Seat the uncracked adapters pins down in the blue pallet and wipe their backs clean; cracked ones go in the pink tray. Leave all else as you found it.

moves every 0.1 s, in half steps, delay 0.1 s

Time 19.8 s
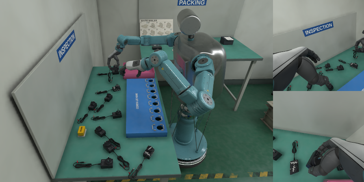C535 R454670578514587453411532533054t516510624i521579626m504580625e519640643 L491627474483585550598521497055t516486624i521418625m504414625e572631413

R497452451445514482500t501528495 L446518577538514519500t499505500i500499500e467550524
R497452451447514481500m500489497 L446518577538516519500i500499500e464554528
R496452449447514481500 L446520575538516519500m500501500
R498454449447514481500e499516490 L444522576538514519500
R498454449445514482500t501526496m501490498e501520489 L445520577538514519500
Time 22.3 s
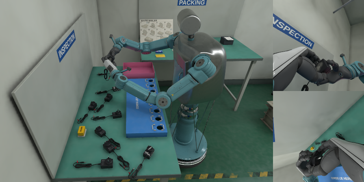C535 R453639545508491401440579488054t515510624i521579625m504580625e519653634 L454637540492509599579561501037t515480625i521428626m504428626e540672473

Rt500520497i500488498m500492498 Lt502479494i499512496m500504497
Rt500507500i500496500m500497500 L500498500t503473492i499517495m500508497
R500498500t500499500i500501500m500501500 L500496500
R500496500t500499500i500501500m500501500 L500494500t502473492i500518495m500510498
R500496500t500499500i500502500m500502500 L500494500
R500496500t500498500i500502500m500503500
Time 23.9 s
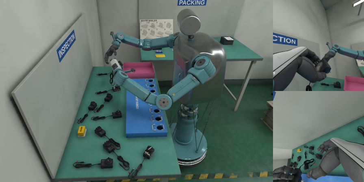C535 R451649572525527407423564499076t515501624i521592626m504592625e522647644 L470647536510558581558563448033t515477624i521430625m504429625e538662457

R496532561541478528500 L552524507453526519500
R498532561541478528500 L552526507453524519500
R497534559539478529500 L552526508453524519500
R497534559539476529500 L552526508453526519500
R500534560541476528500 L552526508451526520500
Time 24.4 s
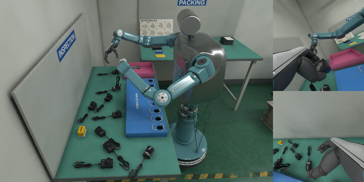C535 R451658587529562427410544501076t515501624i521592626m504592625e523643647 L483654536511586550535543417033t515477624i521430625m504429625e535655453

R500534560541478528500 L552528508451526520500
R501536558539478529500e520490528 L558530509455524519500e485464504
R501536558538478527500 L573540509461522515500
R501536558538478527500 L587552507468516513500
R501538556541476528500 L593558508483510507500
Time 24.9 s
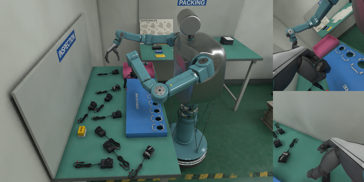C535 R450670607520591465402518492076t515501624i521592626m504592625e529641655 L501665537501600505508505400033t515477624i521430625m504429625e532647453

R503544555541476528500 L595560505494504502500
R502558553536480525500 L590564504
R502570545529484521500 L582566504
R502568529518490514500 L563560503
R501556512508496506500 L544548502
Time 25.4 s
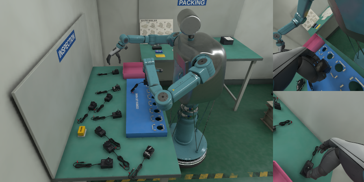C535 R450683620502600496403502477076t515502624i521592626m504592625e536644661 L522681538498600500505500400033t515477624i521430625m504429625e538656449

R501532502502498501500 L523526502
hold
L500500500
hold
R500502500
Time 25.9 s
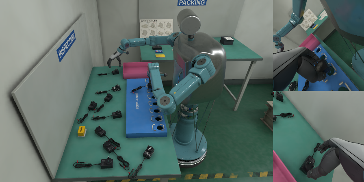C535 R450691622500600500403500475076t515502624i521592626m504592625e538646661 L528687539499600500505500400033t515477624i521430625m504429625e542660448

R500518500 L500508500
R501538502 L500514500501500502500
R501548502 L499518498
R500548500 L499518498
R499542498 L498516501500498500500
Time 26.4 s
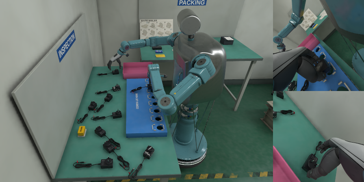C535 R450697622500600500403500475076t515502624i521592626m504592625e538648660 L528690539498600500505500400033t515477624i521430625m504429625e543662447

R500534500 L498512501
R500520500 L500508500
R500506500
hold
Rm501500500
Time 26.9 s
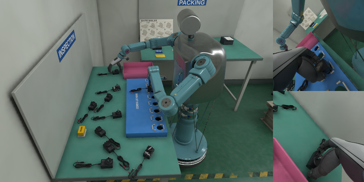C535 R450705622500600500403500475076t515502624i521592626m504592625e539651659 L528693539498600500506500400033t515477624i521430625m504429625e544663447

hold
hold
Rt500502500i500498500m500497500
Rt500508500i500493500m500492500 L501502502
Rt500511500i500489500m500488500 L501504502
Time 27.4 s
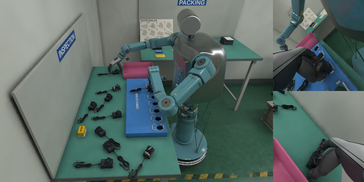C535 R450705622500600500403500475075t515502624i521592626m505592625e539651659 L528693539498600500506500400033t515477624i521430625m504429625e544663447

Rt500511500i500489500m500488500 L501508502
Rt500510500i500490500m500495500 L500510500
Rt500497500i500500499m499500500 L500512500
Rt501509499i500495499m500497499 L500510500
Rt501521497i499488498m500492498 L500510500
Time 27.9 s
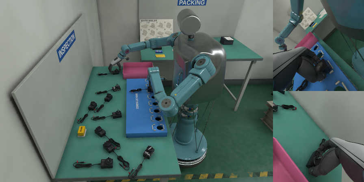C535 R450705622500600500403500475058t515509625i521582625m504582626e539651659 L528695539498600500506500400033t515477624i521430625m504429625e545664447

Rt502531495i499482498m500489498 L500510500
L500508500
Rt502530494i500480497m500487497 L500508500
L500510500
L500500500
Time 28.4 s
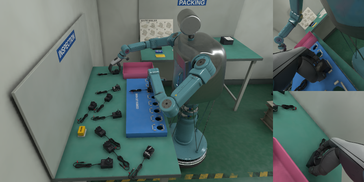C535 R450705622500600500403500475054t515512624i521580625m504581625e539651659 L528696539498600501506501400033t515478624i521430625m504429625e545665447

Rt501530494 Lt504472491
L500500500
hold
hold
hold
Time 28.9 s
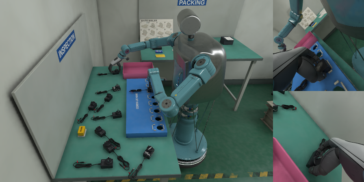C535 R450705622500600500403500475054t515511624i521580625m504581625e539651659 L528696539498600500506501400033t516477624i521430625m504429625e545665447

hold
hold
hold
hold
R500496500 Lt502474492i499517496
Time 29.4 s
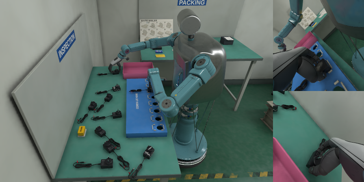C535 R450705622500600500403500475054t515511624i521580625m504581625e539651659 L528696539498600500506500400033t516477624i521430625m504429625e545665447

R500472500 Lt501487498i499508499m500504499
R499444498 Lt500501500i501500500m500500501
R501418489493504498500 Li500499500m500499500
R504406476486508494500 L500500500t500501500i500498500m500498500
R506412453474512488500 L500498500t500501500i500498500m500498500
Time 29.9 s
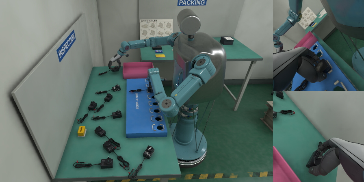C535 R450694621501600498403500476054t515511624i521580625m504581625e538648660 L528696539498600500506500400036t515480624i522428625m504428626e545665447

R508430431463518485500 L500494500t500502500i500497500m500496500
R509446421458522483500 L498472499t500509500i500491500m500491500
R513458418455524479500 L493446498504500499500
R512464416453524480500 L472428489519496493500
R512466416453524482500e490510486 L447426479534492487500t500502500
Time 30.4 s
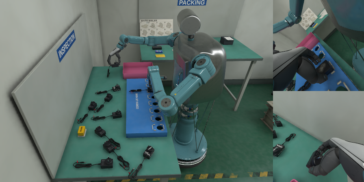C535 R453676603511593465401509492054t515511624i521580625m504581625e533646657 L528690539498600501506501400051t515486624i521420625m504420625e543662447

R512466416453524482500 L428436472545490483500
R514466415453524480500 L419450470550488480500
R514468415453524480500 L414460468552486479500
R514468415453524482500 L414462466553484481500
R514466415453526482500 L414464468553484481500
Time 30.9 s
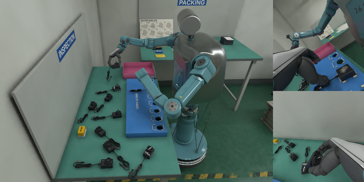C535 R457665576513563424404529507054t515511624i521580625m504581625e531652651 L507673533512588545520542412055t515488624i521418625m504418625e551664440

R516468415453526480500 L417464471552486479500
R515470413451524480500 L417464471552486479500
R515470413452524482500 L417464471552486479500
R517468412453524482500 L417466471553486481500
R516470415455522481500e494542448 L420466472553486481500
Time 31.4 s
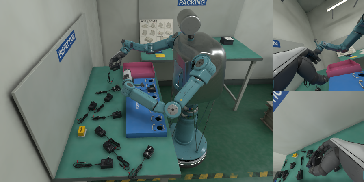C535 R461655552501524403414549512054t515512624i521580625m504581625e530663641 L485661526518553583541572445055t515488624i521418625m504418625e548671451

R513476428462520483500 L420466474552486479500
R510482445472516487500 L422466480552488479500
R507490471484508494500 L432470508547488481500
R502496491 L446474538538490486500
L474486557521494492500
